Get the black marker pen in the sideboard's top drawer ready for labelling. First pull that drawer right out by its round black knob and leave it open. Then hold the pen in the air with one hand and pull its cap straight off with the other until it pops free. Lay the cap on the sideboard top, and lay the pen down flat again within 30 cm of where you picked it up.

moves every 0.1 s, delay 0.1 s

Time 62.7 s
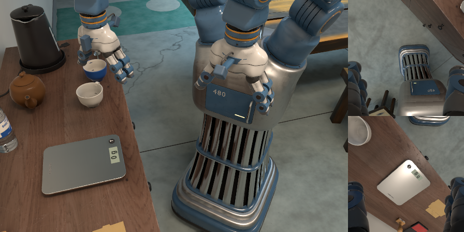C542 R451606417500600500587500451114t500428616i515570617m485570617e482527484 L527593375500600500413500549115t500572616i515429617m485429617e584525424

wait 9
L500502501499500501500i500501500m500501500
L498513504497502504500t500495500i500506500m500506500
L495527509493505508500t500488500i500512500m500512500
L492543513489509514500t500488500i500511500m500511500
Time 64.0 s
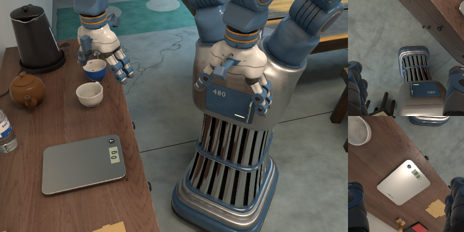C542 R451606417500600500587500451114t500428616i515570617m485570617e482527484 L526598376496600497414498551113t500569616i515433618m485433618e587523426

R501499501 L490555517486511518500t500490499i500511499m500511499
L489559518485511519500t500490499i500511499m500511499
L489559518485511519500t500489500i500511500m500511500
L489557518486511519500t500488498i500512497m500512497
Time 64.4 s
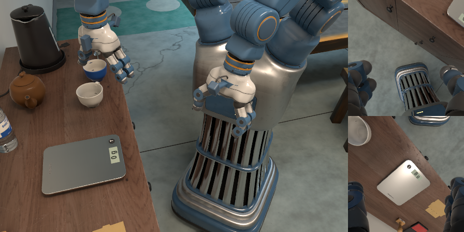C542 R451606418500600500587500451114t500428616i515570617m485570617e482527484 L522619382473594481423490563089t500557616i515446617m485446617e589522427

L489553519487511518500t500488496i500512495m500512495
L489553518487510518500t500488494i500513493m500513493e443528493
L490556516485510518500t500492496i500503499m500503499e445548476
L491560515484510519500t500499499i500501499m500501499e446568466
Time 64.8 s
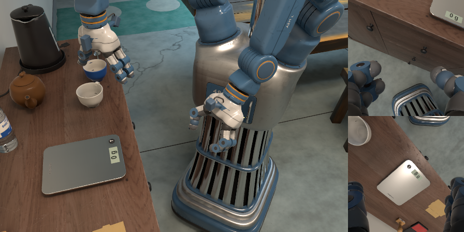C542 R451606418500600500587500451114t500428616i515570617m485570617e482527484 L516646391442575470440485579057t500541612i515462612m485462612e564535422

L490561516484511520500t500496497i500505497m500505497e450587465
L489562518484512520500t500496497i500505497m500504497e460601469
L488563518484512520500t500496497m500504497e473610477
L486562516485511520500t500496499i500503499m500503499e484607488
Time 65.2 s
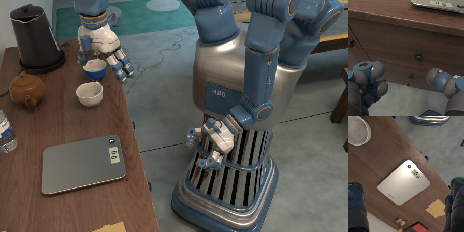C542 R451606417500600500587500451114t500428616i515570617m485570617e482527484 L512669397421551467456490589051t500538609i515465610m485464610e549565411

L481557513486509519500t500499499i500501499m500501499e495600499
L474549507489507517500t500497499i500502499m500503500e500583508
L467539500492504514500t500500499i500500499m500501500
L465528495495502511500t500501500i500499500
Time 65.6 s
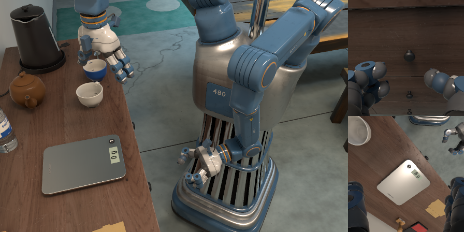C542 R451606418500600500587500451114t500428616i515570617m485570617e482527484 L501696401406518472472499596045t500534608i515467609m485467609e546613412

L471518493497500507500t500501500i500499500m500499500
L481510495499500504500
L491505497
hold
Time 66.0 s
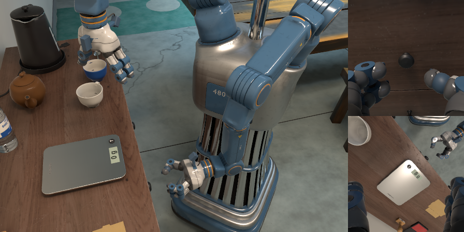C542 R451606417500600500587500451114t500428616i515570617m485570617e482527484 L491703399404507473473500596046t500535608i515466609m485467609e547622415

hold
hold
L494501499
L486501498t500498500i500502500m500502500
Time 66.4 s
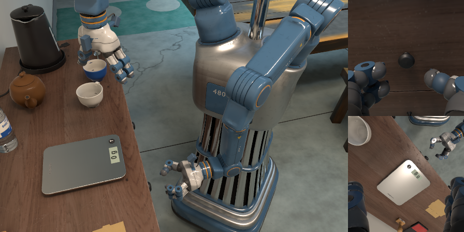C542 R451606417500600500587500451114t500428616i515570617m485570617e482527484 L490703399404507473473500596046t500535608i515466609m485466609e547622415

L479502497
L476502496499500500500
L478501496t500495498i500504499m500504499
L483501496t500499500i500501500m500501500
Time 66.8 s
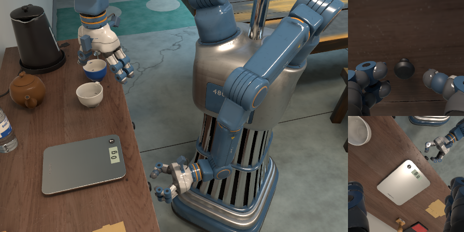C542 R451606417500600500587500451114t500428616i515570617m485570617e482527484 L480704397404507473473500596042t500533607i515468609m485469609e545625417

L486500496
L488499496t500502501i500499501
L490500498
L493500499
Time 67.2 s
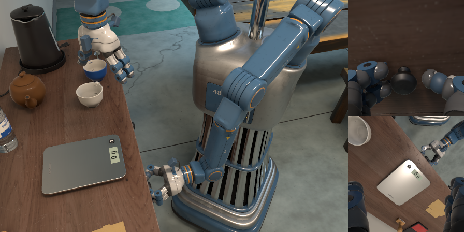C542 R451606417500600500587500451114t500428616i515570617m485570617e482527484 L475704395404507473473500596041t500532607i515469609m485469609e545626419

hold
hold
Lt500498500i500503500m500502500
Lt500496500i500505500m500505500
Lt500496500i500505500
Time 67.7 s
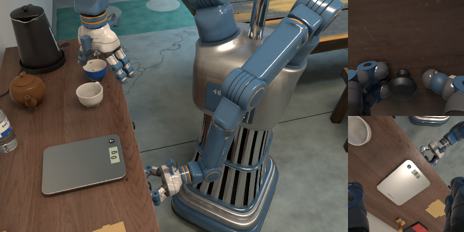C542 R451606417500600500587500451114t500428616i515570617m485570617e482527484 L473705395404507473473500596039t500532607i515470609m485471609e545626419

Lt500496500i500505500m500505500
Lt500496500i500505500m500505500
Lt500496500i500505500m500500501
Lt500496501i500505500m500499500
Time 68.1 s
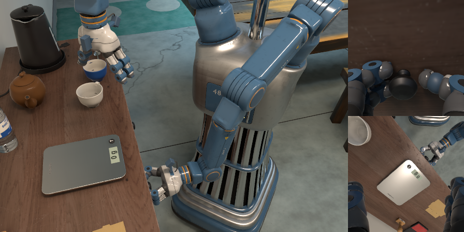C542 R451606417500600500587500451114t500428616i515570617m485570617e482527484 L473705395404507473473500596030t500527607i515475610m485474610e545626419

Lt500496501i500505500
Lt500495500i500505499
Lt500495500i500506500
Lt500498500i500501500m500501500
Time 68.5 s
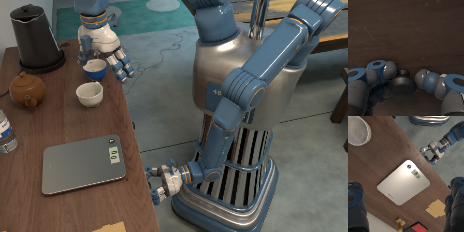C542 R451606417500600500587500451114t500428616i515570617m485570617e482527484 L473705395404507473473500596024t500523608i515480610m485473610e545626419

Lt500496497i500504498m500505498
Lt500491493i499507494m500509495
Lt500488491i499510493m500512494
Lm501510495
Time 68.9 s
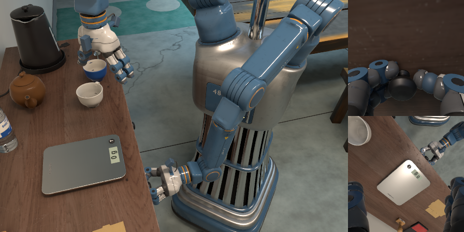C542 R451606417500600500587500451114t500428616i515570617m485570617e482527484 L473704395404507473473500596017t500520606i516484608m484476608e545626419

L505500500m502510495
L511500501t500491494i499506496m502510495
L523500504i499507496e501494495
L537500508t500490494e502492492
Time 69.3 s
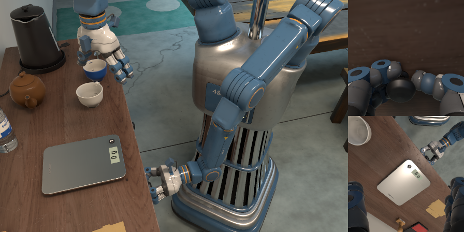C542 R451606417500600500587500451114t500428616i515570617m485570617e482527484 L474704396404507473473500596015t500519606i516485608m483477609e545626419

L547500511e505492490
L551500512
L551500512t500489492i499508495m502511494
L550500512500499500500
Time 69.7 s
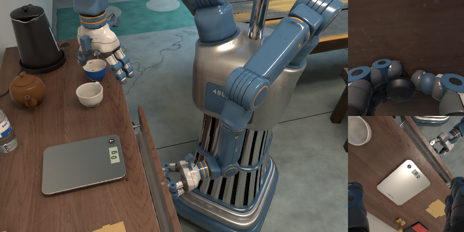C542 R451606417500600500587500451114t500428616i515570617m485570617e482527484 L493704401404507473473500596014t500518606i517486608m483477609e547623415

L551500512e520502483
L551500513e533505475
L551500513e541508473
L551500512e545509475
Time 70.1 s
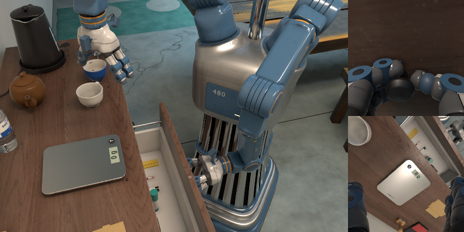C542 R451606417500600500587500451114t500428616i515570617m485570617e482527484 L510704406404507473473500596013t500517606i517487608m483477610e554624409

L551500512t500489493i498507495m502512493e549510478
L552500513e552510481
L551500513e555510485
L549500512e556509488
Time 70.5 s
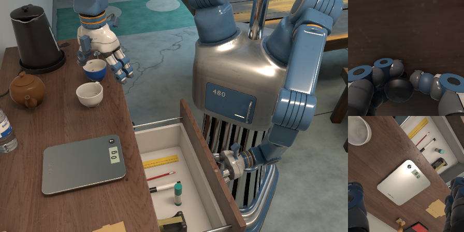C542 R451606417500600500587500451114t500428616i515570617m485570617e482527484 L531704412404507473473500596010t500516606i518489607m483478610e580629398

L541500509e548507493
L532500506t500490493i497507495m501512493e537504496
L522500503e526502498
L516500501e519501499
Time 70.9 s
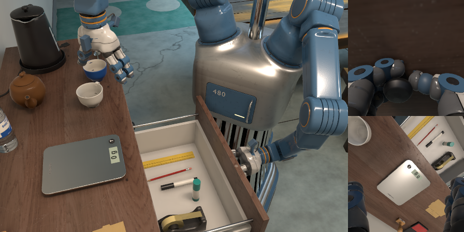C542 R451606418500600500587500451114t500428616i515570617m485570617e482527484 L542704416404506473473500596008t500515606i518490607m483479610e595631396

L511500500
hold
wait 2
R501497500 L508501499
R501494500e500496500 Le505500502
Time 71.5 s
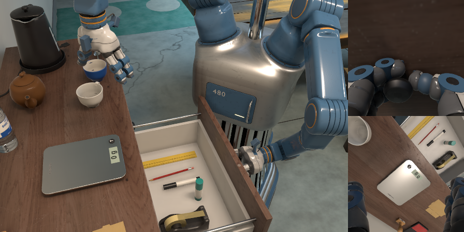C542 R451606418500600500587500451114t500428616i515570617m485570617e482527484 L543704416404506473473500596008t500515606i518490607m483479610e597632396

R501491500e500491500 Le505499504
R501488500e500488500 Le504498506
R502485500e500486500 Le504498507
R501483500e500483500 Le504497508
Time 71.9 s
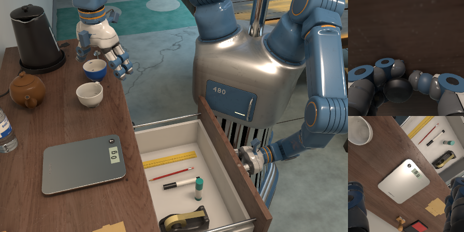C542 R451602417500600500587500451114t500428616i515570617m485570617e482523484 L543704416404506473473500596008t500515606i518490607m483479610e597631398

R501481501e500481500 Le504496510
R502480500e500480500 Le504496511
R502479500e500480500 Le505496511
R501479500e500480500 Le505496512
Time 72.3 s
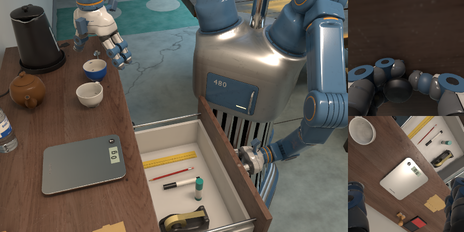C542 R451593417500600500587500451114t500428616i515570617m485570617e482513484 L543704416404506473473500596008t500515606i518490607m483479610e597629403

R501480500e500481500 Le504496512
R501482500e500482500 Le504496512
R501483500e500484500 Le504496511
R502485501e500486500 Le504497509
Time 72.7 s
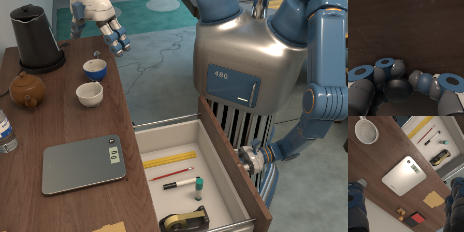C542 R451586417500600500587500451114t500428616i515570617m485570617e482507484 L543704416404506473473500596008t500515606i518490607m483479610e598627407

R502488501e500489500 Le504497507
R501491500e500492500 L507500499e504497505
R501494500e500495500 Le504498503
hold
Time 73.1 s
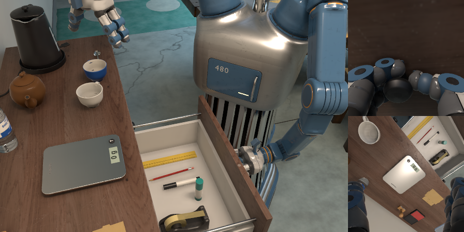C542 R451580418500600500587500451114t500428616i515570617m485570617e482502484 L543704416404506473473500596008t500515606i518490607m483479610e598626411

hold
L515500501
L522500503e517500500
L530500506e526501501
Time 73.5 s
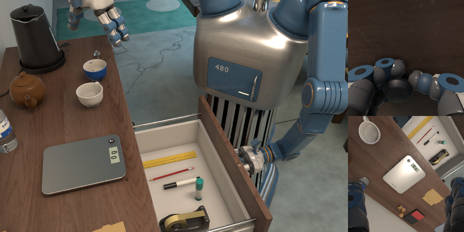C542 R451580418500600500587500451114t500428616i515570617m485570617e482501484 L544704416404506473473500596008t500515606i518490607m483479610e598626411

L533500506e525501502
R502499500 L529500505e521501502
L522500504e518500502
L516500502e516500501
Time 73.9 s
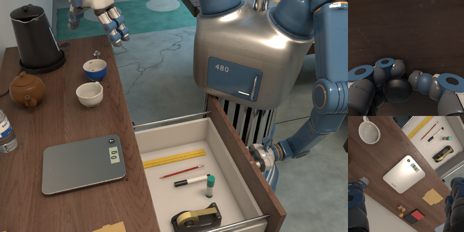C542 R451580418500600500587500451114t500428616i515570617m485570617e482501484 L554704419404506473473500596008t500515606i518490607m483479610e607627412

L514500501e514500501
hold
hold
hold
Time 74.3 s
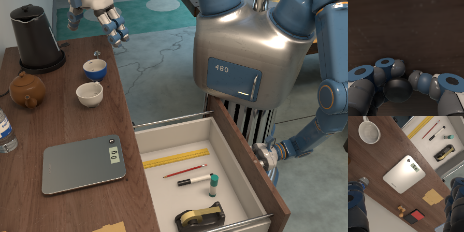C542 R451580418500600500587500451114t500428616i515570617m485570617e482501484 L556704420404506473473500596008t500515606i518490607m483479610e611627412

Lt500493494i498504496m502510493
Lt500502499i498494501m502502497
Lt500511501i498485502m501493499
Lt500514501i498480503m501490499
Lt500514501i498483501m502490498
Lt500511501i497486499
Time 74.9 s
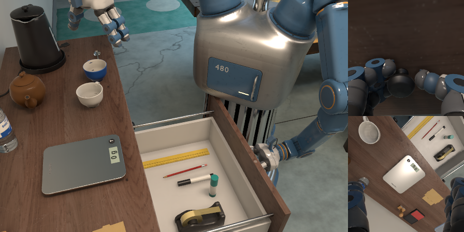C542 R451580417500600500587500451114t500428616i515570617m485570617e482501484 L559705419404507473473500596033t500527607i517473610m484470610e612627412

L501500501t500506501i498493499m502496498
Li499498500m500499500
L504499501500500499500i500501500m500501500
L510496502501500498500
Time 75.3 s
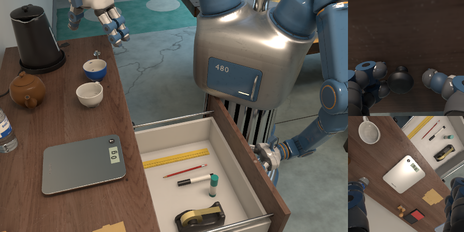C542 R451580418500600500587500451114t500428616i515570617m485570617e482501484 L559705420404507472472500596043t500533608i515467609m485467609e612627413

L514486502501502494500
L513469502502505487500i500501500
L510456501503507481500
L504447500504509477500
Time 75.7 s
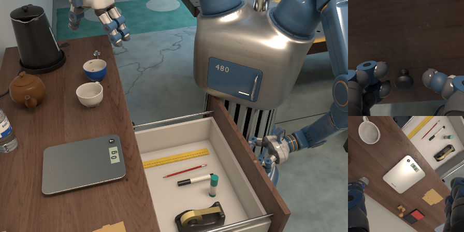C542 R451580418500600500587500451114t500428616i515570617m485570617e482501484 L565695420405522477477501597042t500533608i515468609m485469609e614617404

L498443499504510475500e468410461
L493442500504510475500e457405474
Re501499500 L486447501503508474500e449404489
L470459501502501473500e438414505
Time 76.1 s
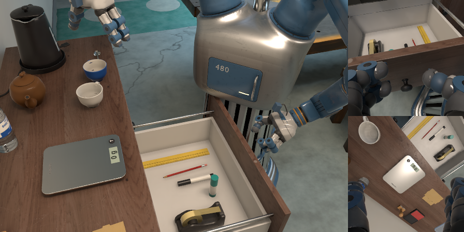C542 R451580417500600500587500451114t500428616i515570617m485570617e482501484 L563671420418557491491502600042t500533608i515469609m485469609e601578387

L455473503502495474500e425429521
L447487505500491476500e416447535
L443496505498489477500e417459548
L441503505498488478500e420467561
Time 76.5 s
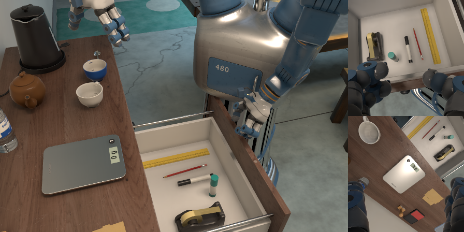C542 R451580418500600500587500451114t500428616i515570617m485570617e483501484 L544661421446583487484505599042t500533608i515469609m485469609e570547395

L441509505498487479500e424476573
L448522506498488482500
L458537506499491486500
L476549503499495492500
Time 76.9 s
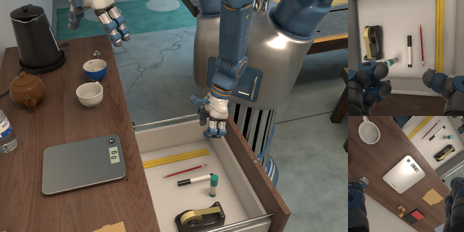C542 R451580418500600500587500451114t500428616i515570617m485570617e483501484 L520669423475594477470515594042t500533608i515469609m485469609e539539423

L491553500
L499545499
L501532500
L500516501
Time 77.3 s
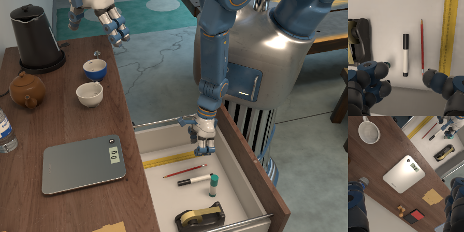C542 R451580417500600500587500451114t500428616i515570617m485570617e483501484 L516691423481595476467517593042t500533608i515469609m485469609e529562430

hold
hold
hold
hold
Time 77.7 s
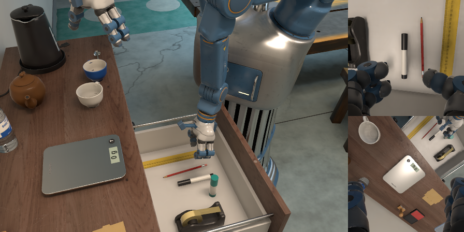C542 R451580418500600500587500451114t500428616i515570617m485570617e483501484 L516692423480595476468517593042t500533608i515469609m485469609e529563430

Rt500501500i500497500m500497500 L503504500501500496500t500497500i500503500m500502500
Rt500508500i500492500m500492500 L506509499502500493500t500495500i500505500m500504500
Rt500512500i500488500m500488500 L508514498503501489500t500495500m500504500
Rt500511499i500489499m500489499 L511519498504501486500t500495500i500505500m500504500
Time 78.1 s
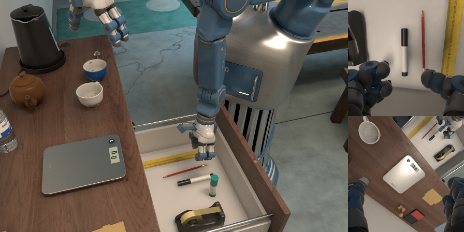C542 R451580418500600500587500451105t500435617i515563618m485563618e483501484 L518696423490597479470517594035t500529608i515472609m485471609e526565434

Rt500510499i500490499m500490499 L510523497503501487500m500504500
Rt500511500i500489500m500489500 L508527497503501490500t500498499i500501500m500501500
Rt500512500i500488500m500488500 L505530496t500496498i500503499m500503499
Rt500512500i500488500m500488500 L503531494500500498500t500499500i500501500m499500500
